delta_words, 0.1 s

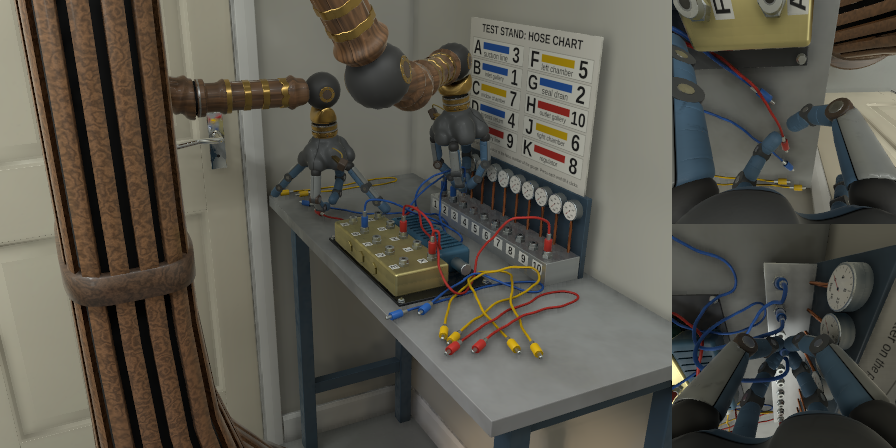R 283 533 1543, 14 99 5, 92 -11 -38, 8, tips 0 -13 178, 13 0 178, 0 14 178, -14 0 178. L -30 594 1566, 3 100 6, -42 7 -91, 17, tips 0 19 162, 144 0 160, 0 -18 163, -146 0 158. Camera 1485, -1 38 93, 100 3 0

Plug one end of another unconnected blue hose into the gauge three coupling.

R down 3 tipaway 0 close 8t500530478i460500466m500460467r541500467 L down 1 near 1 ccw 1 open 1t500499500i503500497m500500500r499500500
